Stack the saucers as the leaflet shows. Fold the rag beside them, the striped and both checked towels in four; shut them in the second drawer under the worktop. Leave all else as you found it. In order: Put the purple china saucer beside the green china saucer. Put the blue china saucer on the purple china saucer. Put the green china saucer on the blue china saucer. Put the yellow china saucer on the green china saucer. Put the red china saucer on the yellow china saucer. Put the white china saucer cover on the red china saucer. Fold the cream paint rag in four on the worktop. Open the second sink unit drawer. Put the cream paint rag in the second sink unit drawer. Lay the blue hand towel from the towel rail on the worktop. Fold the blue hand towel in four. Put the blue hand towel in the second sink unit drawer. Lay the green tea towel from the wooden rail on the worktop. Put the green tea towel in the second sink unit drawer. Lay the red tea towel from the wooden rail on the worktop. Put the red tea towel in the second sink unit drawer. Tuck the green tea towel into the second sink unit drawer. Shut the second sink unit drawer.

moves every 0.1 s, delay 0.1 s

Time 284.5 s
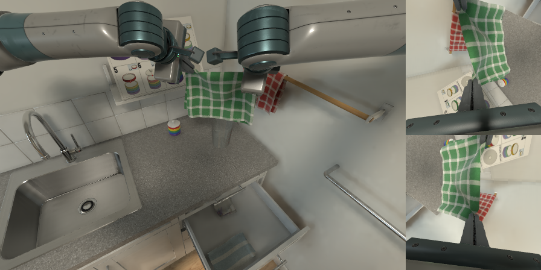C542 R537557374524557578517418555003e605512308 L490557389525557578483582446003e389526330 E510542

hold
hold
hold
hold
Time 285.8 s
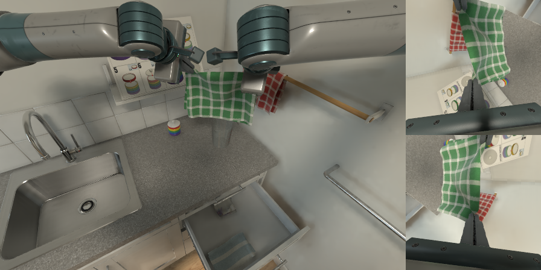C542 R537558375523558578516418556003e605513309 L489558389524557578484582445003e389527331 E510542

R484533524497489500500 L482533506497489500500
R482538527496488501500 L480537507496488501500
R481539527496487501500 L479539507496487501500
R480539526496487501500 L479539506496487501500
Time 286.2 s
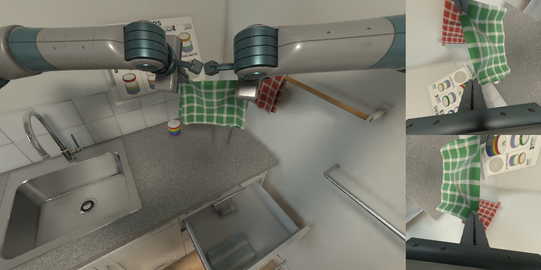C542 R532569383514561578510421560003e605522312 L483569391514560578490580440003e389533332 E510542

R480538526497487501500e497528510 L479539505496487500500e503517505
R480538526497487501500 L478539505496487500500
R480539526497487501500 L478539505496487501500
R480539526496487500500 L478539506496488501500
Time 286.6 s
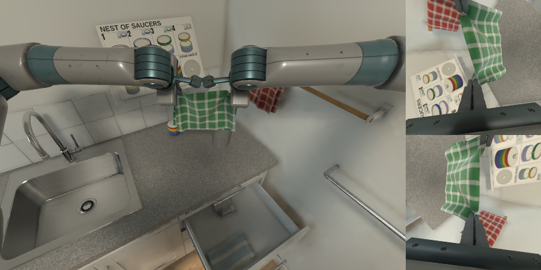C542 R525582392503565576501424565003e603531316 L476583394503564577499577436003e390538333 E510542

R480539527496487500500 L479540506496488501500
R480539527496487501500 L479539506496487500500
R480540526497487501500 L479540504496487500500
R480540524498488501500e487527509 L480540503497488500500e505519503
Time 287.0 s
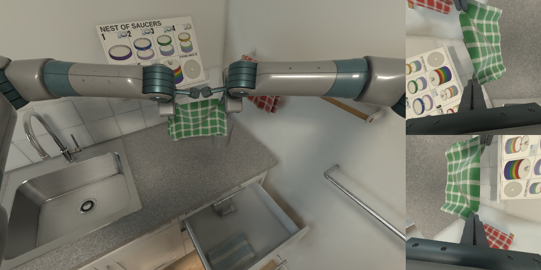C542 R518596402492568572492427568003e600540318 L469596396492568573508574433003e391545335 E510542

R480540522498488500500 L481540502497489500500
R479541519499489500500 L483540501498489500500
R478541518499489500500 L484540500499489500500
R478542518499489500500 L485541500499489500500
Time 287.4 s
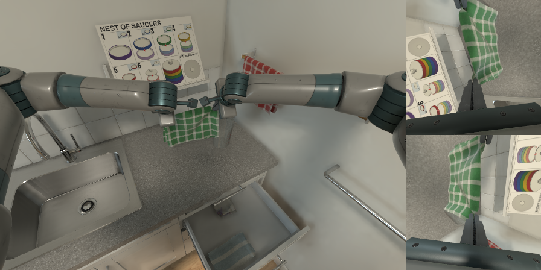C542 R511609410483570569483429568003e595548321 L462610397482570569517571432003e391552335 E510542

R478542518499488500500 L485542499499489500500
R478541518500488500500 L485541499499489500500
R479541517500489500500 L485540499499489500500e506523502
R480538515500490500500 L486537499499490499500e508520502
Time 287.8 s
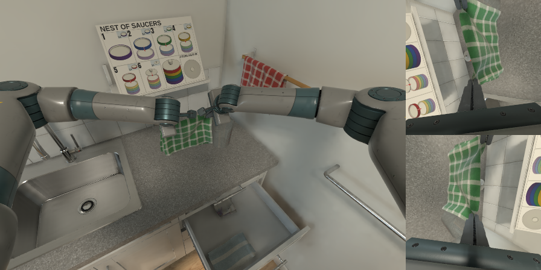C542 R503624416474572565474430566003e587558323 L457624398474571566526571434003e393560336 E510542

R483534514500491500500 L487534499499491499500
R486527511500492500500 L490527499500493500500
R489520508500494500500 L493521498500495500500
R494511504 L497512498500497500500
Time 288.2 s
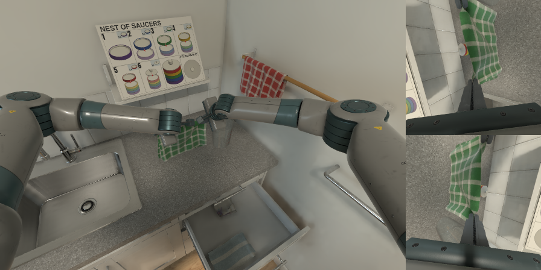C542 R497635421468572562467431564003e581565324 L453635398468572562533570436003e395566336 E510542

L499505498
hold
hold
hold
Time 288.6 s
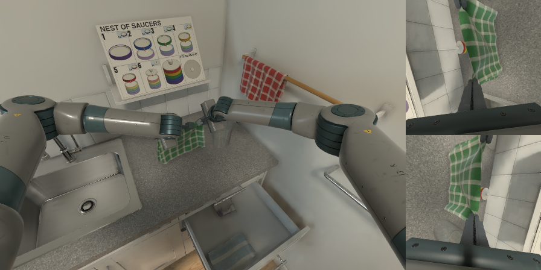C542 R496638422467572561466431563003e579566325 L452638398467572561534570437003e395567336 E510542

hold
hold
L500498500
hold
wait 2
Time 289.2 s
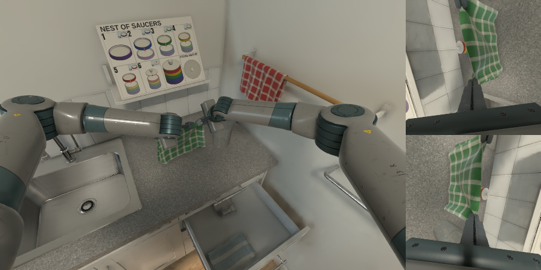C542 R496638422467572561466431563003e579566325 L452638398467572561534570437003e395567336 E510542

hold
R501500498 L501499498
R502504494 L503504494500499500500
R503510489 L505509490
R505516484500499500500e508509497 L507516484500499500500
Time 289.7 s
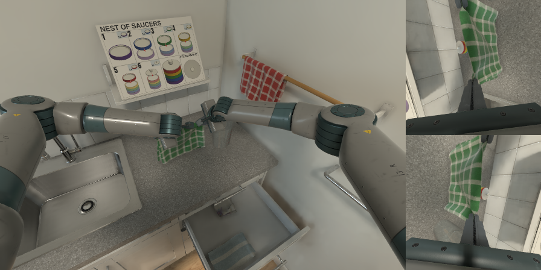C542 R496638421467572561466431563003e580567324 L452638398467572561534569437003e395568336 E510542

R507521479500499501500e512512496 L508520479500499500500
R508523477 L509523476
R509523474 L509523475501499500500
R508523473 L509523474
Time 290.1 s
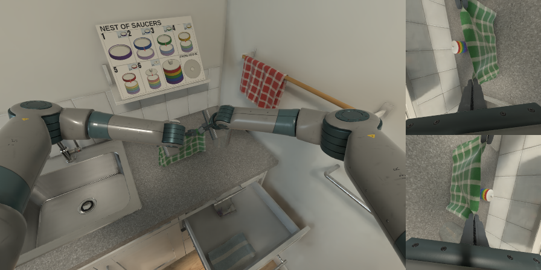C542 R498645416466572561466430563003e585570323 L454645392466572561535570437003e397573336 E510542

R509522473 L508522473e510515501
R508522473501499500500 L509522474e511515501
R509522474 L509522474501500501500
R510522474501500501500 L510522474
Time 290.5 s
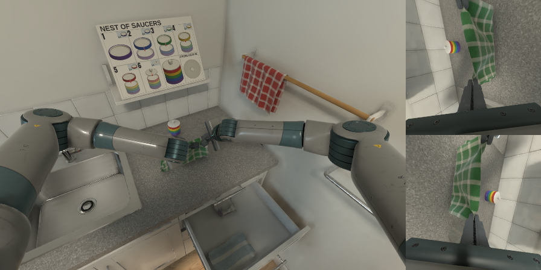C542 R501653407466571561465430562003e591577320 L457653383466571561535570438003e400578336 E510542

R512522475 L512522474
R513522474 L513521474
R513521474 L513521474
R513520474 L513521474
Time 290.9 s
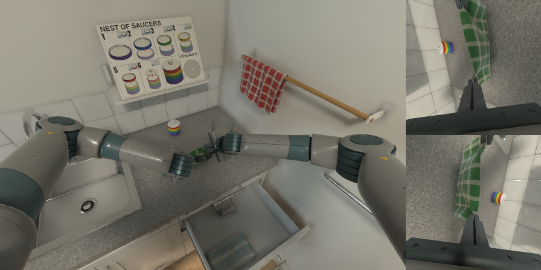C542 R504661399465571562466429562003e597584315 L460660375465571562534571438003e404585336 E510542

R513520474 L513520475
R513521475 L514521475
R513521475501499500500 L514521475501500500500
R513521475 L514521474
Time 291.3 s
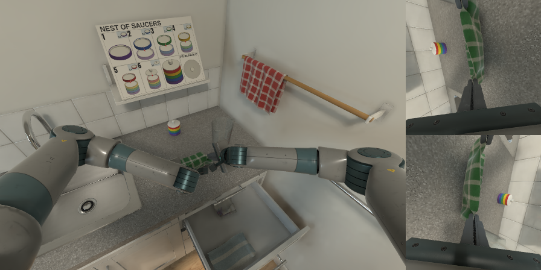C542 R509668392465571562466429562003e603591311 L465667367466571562534571438003e409593335 E510542

R514521474 L513521474e520520497
R513521474 L513521475
R514521475 L513521475
R513521475 L513521475
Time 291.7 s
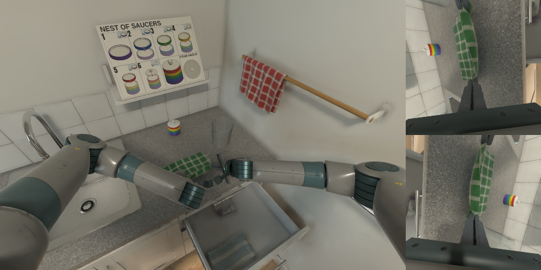C542 R513675384465570562466429561003e608597305 L469675359465570562534571439003e415599334 E510542

R513520475 L514520475
R512519476 L512519476
R510517479 L511517479
R509514483 L509514483501500500500
